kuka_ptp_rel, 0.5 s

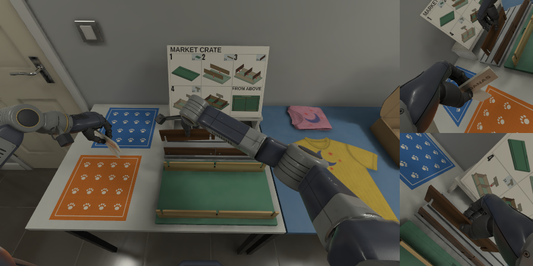R joints 2 60 -68 63 29 -69 46, 600 51 150, -4 -2 -100, 98 21 -5, 1, tips 16 39 124, 21 57 126, 4 54 125, -13 51 122, -28 52 109. L joints 77 69 -84 90 88 -58 -30, 513 327 218, 7 -5 -100, -81 58 -9, 1, tips 15 -38 124, 24 -55 126, 6 -55 126, -10 -42 56, -22 -42 51. Torso joints 670. Base. Head 0 50. Camera 112 2 727, 64 0 -77, 0 -100 0

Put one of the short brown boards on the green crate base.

R: PTP_REL {A1 6.95, A2 -3.15, A3 -4.25, A4 11.93, A5 14.96, A6 5.50, A7 -29.95}
R: GRIP(0.0)
R: SET_thumb({thumb_x -0.4, thumb_y 1.0, thumb_z 0.2})
R: SET_index({index_x 0.3, index_y -1.6, index_z -0.8})
L: PTP_REL {A1 -0.01, A2 -0.19, A3 -0.13, A4 -0.18, A5 -0.07, A6 0.13, A7 -0.21}
L: GRIP(0.0)
L: SET_thumb({thumb_x -1.2, thumb_y -0.8, thumb_z -0.7})
L: SET_middle({middle_x 0.4, middle_y -0.9, middle_z 0.2})
SET_torso({t1 1.6})
